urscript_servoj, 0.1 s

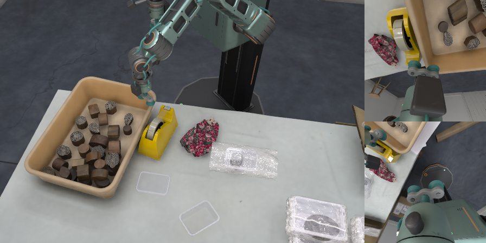R joints 152 -15 59 72 63 -71 -2, 449 90 325, 0 0 -100, 0 -100 0, 40. L joints 139 -11 -18 85 -33 -54 30, 602 233 165, -2 1 -100, 17 -99 -2, 40. Torso joints 522. Camera 994 1013 1115, -36 -51 -78, -81 58 0
servoj([2.6443, -0.2596, 1.0364, 1.2552, 1.0958, -1.2311, -0.0435]) # right
rq_move(0) # right
servoj([2.4317, -0.1963, -0.3097, 1.4842, -0.5764, -0.9344, 0.5273]) # left
rq_move(0) # left
set_torso([0.522])

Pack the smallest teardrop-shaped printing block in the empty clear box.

servoj([2.3538, -0.1682, -0.1685, 1.3856, -0.4030, -0.9549, 0.5082]) # left
